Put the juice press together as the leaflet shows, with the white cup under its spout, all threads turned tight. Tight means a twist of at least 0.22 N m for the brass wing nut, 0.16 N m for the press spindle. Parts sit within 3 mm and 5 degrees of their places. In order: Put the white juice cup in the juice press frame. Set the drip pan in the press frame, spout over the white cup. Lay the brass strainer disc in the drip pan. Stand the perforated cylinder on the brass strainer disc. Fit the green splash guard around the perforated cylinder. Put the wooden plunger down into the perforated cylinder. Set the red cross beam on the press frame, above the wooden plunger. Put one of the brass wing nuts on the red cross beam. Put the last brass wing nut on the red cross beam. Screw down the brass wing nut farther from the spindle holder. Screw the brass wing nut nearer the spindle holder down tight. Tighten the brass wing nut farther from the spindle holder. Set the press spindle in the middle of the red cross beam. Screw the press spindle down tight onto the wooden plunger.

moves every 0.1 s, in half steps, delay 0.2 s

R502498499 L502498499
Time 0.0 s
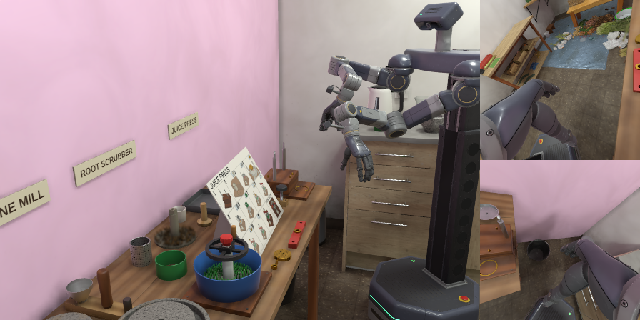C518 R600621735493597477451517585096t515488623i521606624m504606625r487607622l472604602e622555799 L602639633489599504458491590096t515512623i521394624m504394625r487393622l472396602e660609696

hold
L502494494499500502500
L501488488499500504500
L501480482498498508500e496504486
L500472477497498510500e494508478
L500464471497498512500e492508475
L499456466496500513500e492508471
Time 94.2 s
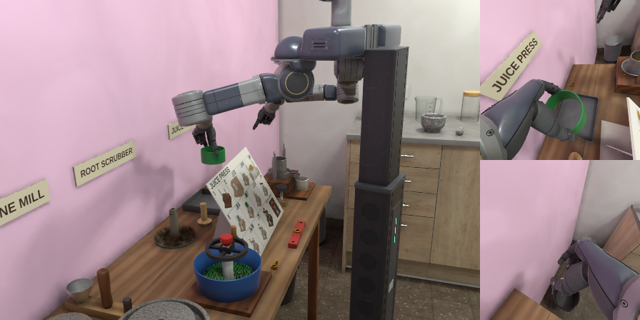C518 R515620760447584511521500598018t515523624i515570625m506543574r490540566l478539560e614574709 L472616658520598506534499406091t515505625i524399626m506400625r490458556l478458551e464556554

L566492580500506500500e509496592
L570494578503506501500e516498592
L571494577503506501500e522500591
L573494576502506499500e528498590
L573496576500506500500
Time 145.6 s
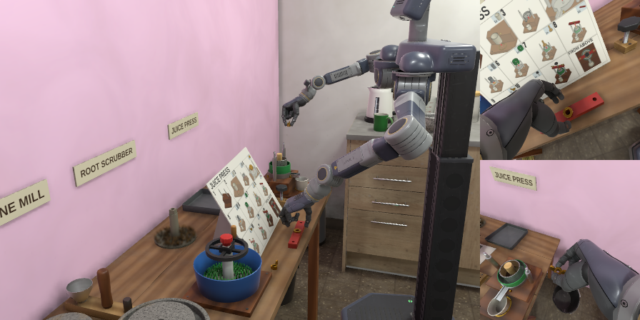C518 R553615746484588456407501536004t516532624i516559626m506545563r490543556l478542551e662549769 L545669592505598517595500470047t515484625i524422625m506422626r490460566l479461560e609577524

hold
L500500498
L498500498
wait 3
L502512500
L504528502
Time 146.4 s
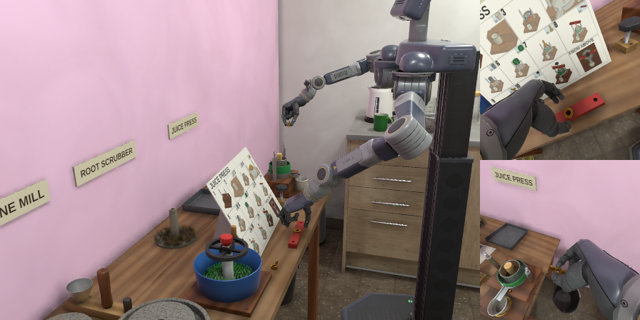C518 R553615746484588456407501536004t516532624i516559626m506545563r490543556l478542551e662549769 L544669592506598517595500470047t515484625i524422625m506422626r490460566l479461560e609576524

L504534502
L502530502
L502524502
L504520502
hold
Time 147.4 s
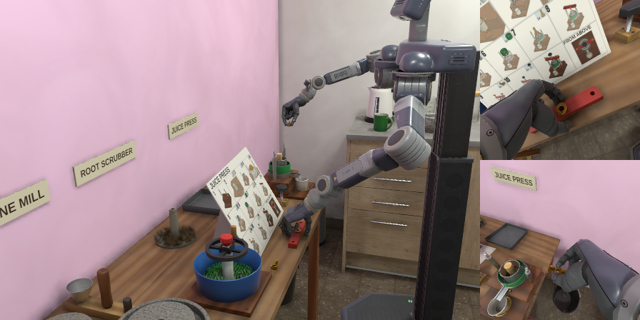C518 R553615746484588456407501536004t516532624i516559626m506545563r490543556l478542551e662549769 L545678592505598517595500470047t515484625i524422625m506422626r490460566l479461560e610584526

Li500512500
Lt500488500i500512500m500512500
Lt500500499i500502500m500501499
L502500500t501491498i499503499m500504498r500500499l500500499
Lt502481494i498506498m500508496r500500497l500500497
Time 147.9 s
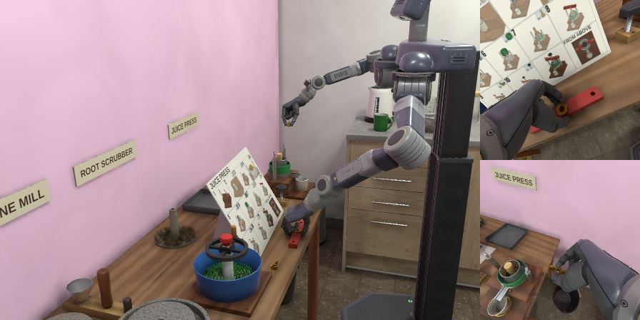C518 R553615746484588456407501536004t516532624i516559626m506545563r490543556l478542551e662549769 L545678592505598517595500470027t515475625i525434626m506434627r490460566l479461560e610584526

Lt502475492i498510497m500511496
Lr500500497l501500497
Li499512497m499513496r500500497l501499497
Lr500500497
Lm499513495r500500497l500500498
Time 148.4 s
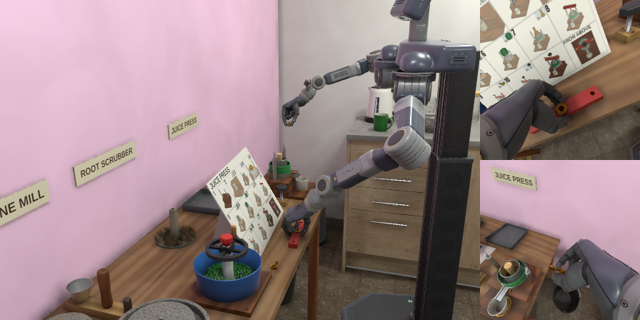C518 R553615746484588456407501536004t516532624i516559626m506545563r490543556l478542551e662549769 L545678592505598517595500470025t515473624i524433625m506433626r490460562l479461556e610585526

Lm500512495r500500497l500500498
L502496502
L501482512r500499497l500499498
L499464526
L499454552
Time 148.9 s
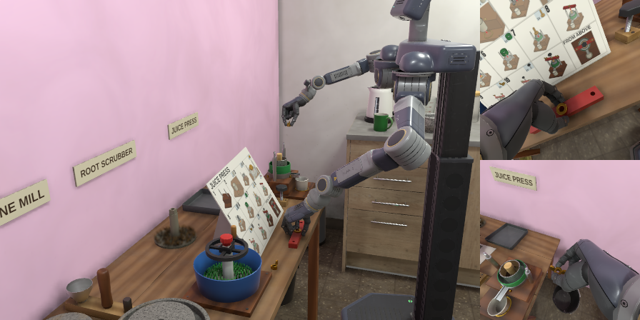C518 R553615746484588456407501536004t516532624i516559626m506545563r490543556l478542551e662549769 L545677593506598517595500470025t515473624i524434626m506434626r491460558l479460553e610584526

L498452574t502476492r499499499l500499499e475516517
L497450588500502500500e463520526
Rt502510497i501489496 L497446590e456518533
L497444590r500498499e450516537
L497442586500502502500e446512541
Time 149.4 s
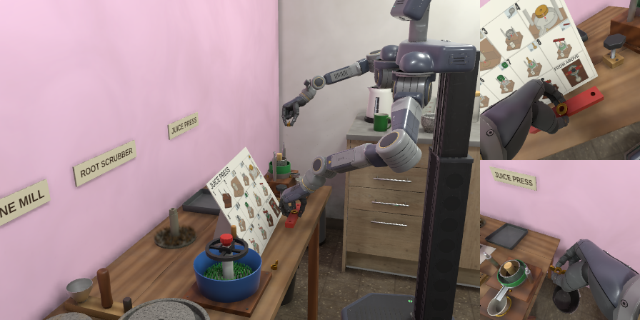C518 R553615746484588456407501536004t516532624i516559626m506545563r490543556l478542551e662549769 L543664613506598517595500469025t515473624i524434626m506434626r490458557l478459551e603588531

L499438586e442506545
L499436584e437498550
L497436582e435492556
L497434582500502500500e435488560
L497434582e438484566
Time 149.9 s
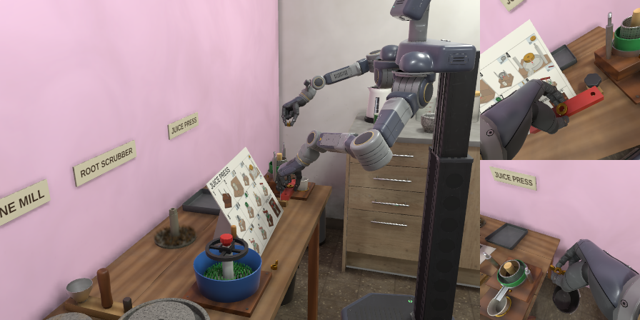C518 R553615746484588456407501536005t517532624i516558625m506545563r490543556l478542551e662549769 L542648636505599516595500468025t515473624i524434626m506434626r490457556l478458551e587589544

L497434582502502500500e440480569
L497434582e444474571
L498434580e448472577
L497436582500502502500e452466581
L497440584e459466586
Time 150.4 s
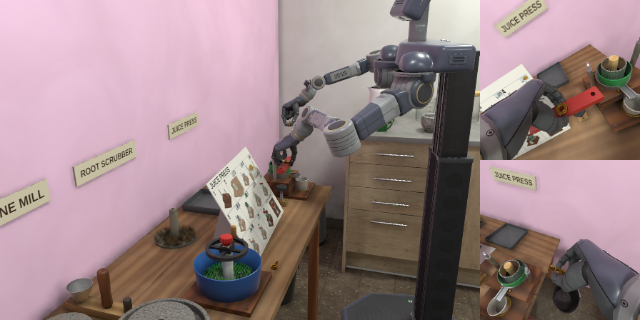C518 R553615746484588456407501536005t517532624i516558625m506545563r490543556l478542551e662549769 L541630659506598517594500467025t515473624i524434626m506434626r490457556l478458551e571583563

L497450588e467470590
Rt500511497 L497464594502502500500e475474596
L495480598
L495498598
L497514588
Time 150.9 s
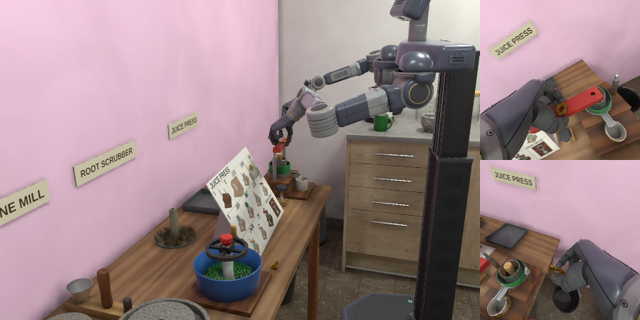C518 R553615746484588456407501536005t516532624i516558625m506545563r490543556l478542551e662549769 L539620685506598517594500465025t515473624i524434626m506434626r490457556l478458551e563575588

L498520576e508500578
L499520554e507496558
L498514534
L499506514
hold
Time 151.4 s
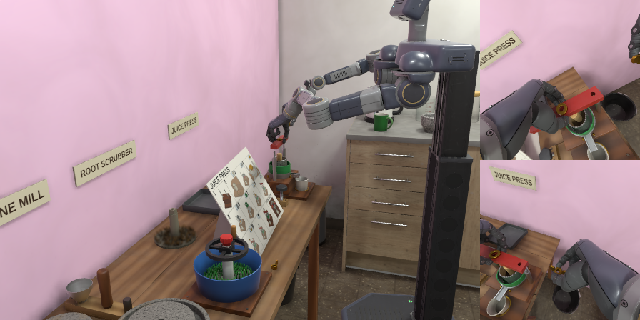C518 R553615746484588456407501536005t516532624i516558625m506545563r490543556l478542551e662549769 L538625704506598516594500465025t515473624i524434626m506434626r490457556l478458551e565575607

L502498496
hold
L502498498t503477493
hold
L502500498
L502504496502502498500
L502508494
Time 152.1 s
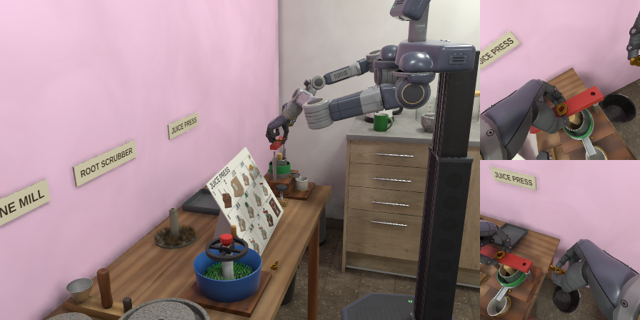C518 R553615746484588456407501536005t516532624i516558625m506545563r490543556l478542551e662549769 L538625705506598517594500465025t515473624i524434626m506434626r490457556l478458551e565576608

L500508494
L502508496
L502506498
L502506498
L502508498
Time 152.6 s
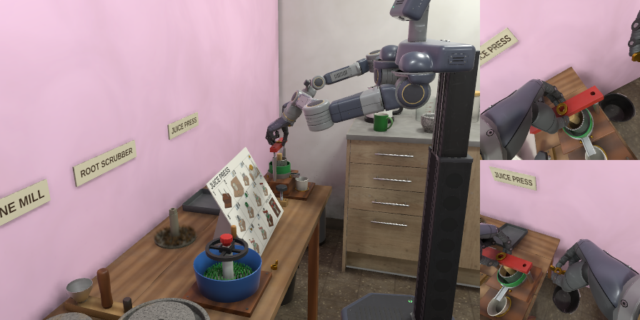C518 R553615746484588456407501536005t516532624i516558625m506545563r490543556l478542551e662549769 L538628705507598517594499465025t515473624i524434626m506434626r490457556l478458551e565578607

L502508496
L502508496
Rt500511497 L502508496
L502508498
L502508498
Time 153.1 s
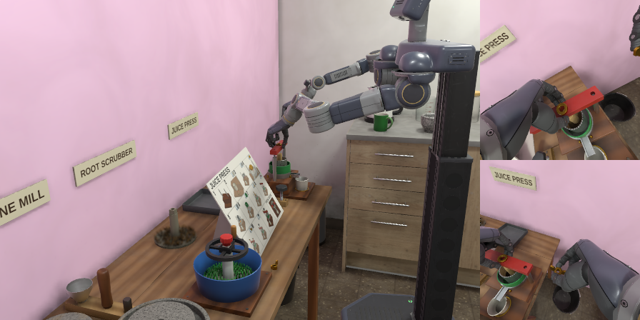C518 R553615746484588456407501536005t516532624i516558625m506545563r490543556l478542551e662549769 L538631705507598517593500465025t515473624i524434626m506434626r490457556l478458551e566579607

L504508498
L504508498
L502508498
L502506496
hold
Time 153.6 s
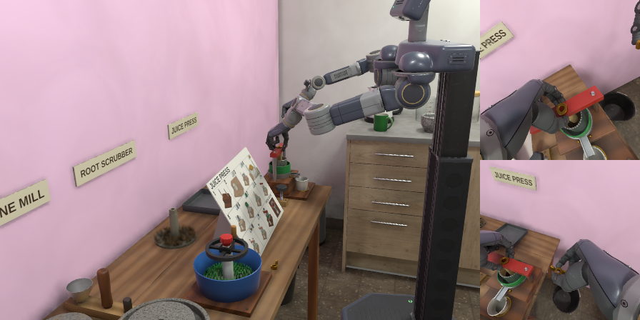C518 R553615746484588456407501536005t515532624i516558625m506545563r490543556l478542551e662549769 L538634705507598517594500465025t515473624i524434626m506434626r490457556l478458551e566581607

L502502496500500498500
hold
hold
L502498498
hold
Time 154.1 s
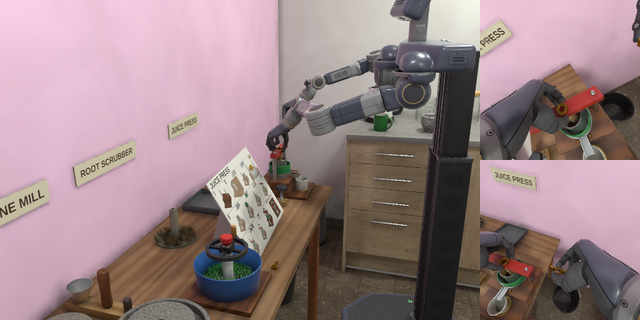C518 R554615746484588456407501536005t515532624i516558625m506545563r490543556l478542551e662549769 L538634705508598518593499464025t515474624i524434626m506434625r490457556l478458551e566581607

hold
hold
L502496498
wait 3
L502498498t501479494i499510497m499510497
Lt500490498i499505499m500505499
Lt500501500i500499500m500499500
Lt500502500i500498500m500498500
Lt500502500i500497500m500497500
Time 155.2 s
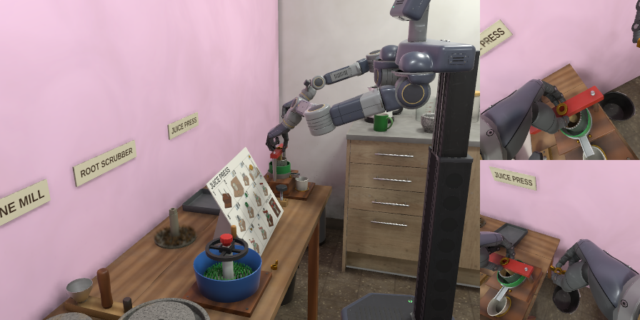C518 R554615746484588456407501536005t515532624i516558625m506545563r490543556l478542551e662549769 L538634705508598517593499464026t515474625i524434626m506434626r490457556l478458551e566581607

L502500496t500503500i500496500m500496500
Lt500507500i500492500m500492500r500501502l500501502
Lt500506500r500502506l500502505
Lt500503500r500501504l500501504
Lr500503504
